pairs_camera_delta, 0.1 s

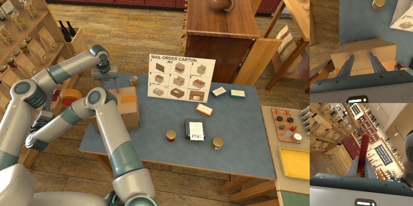R -542 -44 906, -14 -82 56, 65 -51 -57, 22. L -255 -70 1038, 3 63 78, 99 -13 7, 60. Base. Camera 1029, -2 -57 -82

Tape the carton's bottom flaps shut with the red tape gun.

R: position x=+0 y=-1 z=+0 rotation rx=+0.2 ry=+0.4 rz=-0.3 grip=-22 | L: position x=-1 y=+4 z=+4 rotation rx=-0.4 ry=+0.1 rz=+0.2 grip=+1 | base forward=+0 left=+0 turn_left=+0.0
